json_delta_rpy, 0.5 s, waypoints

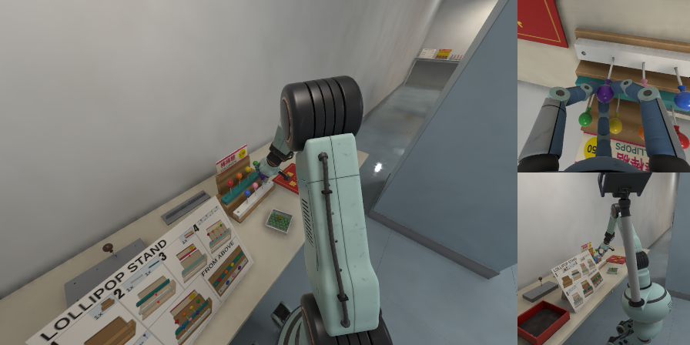R 441 -344 125, 46 -13 -88, 35 94 4, 21, tips 0 -17 146, 17 10 146, -16 9 147. Base. Camera 32 146 670, 52 -58 -63, -75 -67 0

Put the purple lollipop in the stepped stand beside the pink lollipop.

{"arm": {"position": {"x": -0.3, "y": -1.9, "z": -11.3}, "rotation": {"roll": -0.1, "pitch": 1.0, "yaw": 0.0}, "grip": 0.04, "thumb": {"thumb_x": 0.0, "thumb_y": 5.7, "thumb_z": -3.1}, "index": {"index_x": -10.0, "index_y": -4.8, "index_z": -4.9}, "middle": {"middle_x": 10.3, "middle_y": -4.7, "middle_z": -5.1}}}
